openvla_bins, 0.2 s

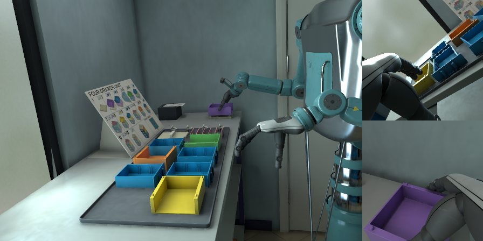R 220 -74 1625, -49 80 34, 25 -24 94, 96, tips 16 -14 122, 22 112 121, 4 112 123. L 208 100 791, -33 91 23, 94 33 6, 96, tips 15 12 123, 21 -106 124, 4 -106 125. Base. Camera 1184, -9 -97 -23

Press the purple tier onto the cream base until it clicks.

129 130 127 128 128 128 255 128 128 128 128 128 128 128 128 128 128 128 128 128 128 128 255 128 128 128 128 128 128 128 128 128 128 128 128
